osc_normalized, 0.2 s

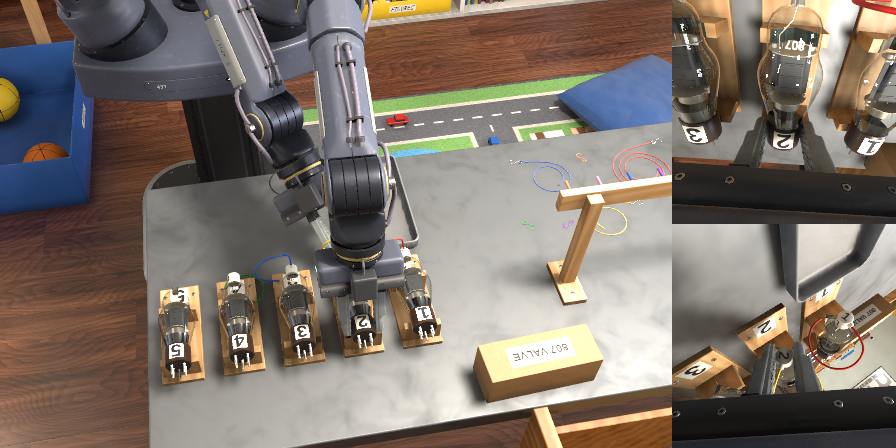R 614 173 850, 71 35 -61, 0 87 50, 17. L 748 174 858, 26 0 -97, 0 100 0, 34. Camera 1323 52 1768, -64 10 -77, 17 99 -1

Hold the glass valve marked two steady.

[0.000, 0.000, 0.000, 0.000, 0.000, 0.000, 1.00, 0.000, 0.000, 0.000, 0.000, 0.000, 0.000, 1.00]
